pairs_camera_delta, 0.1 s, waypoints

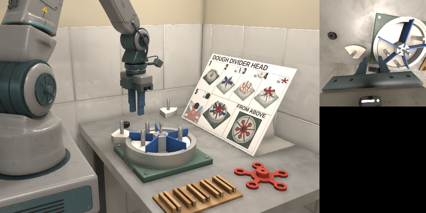R -74 10 999, 0 95 30, 67 22 -71, 32. Base. Camera 1257, 0 -96 -30

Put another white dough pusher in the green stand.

position x=-51 y=+7 z=+59 rotation rx=-0.1 ry=+2.8 rz=+0.8 | base forward=+1 left=+0 turn_left=+0.0
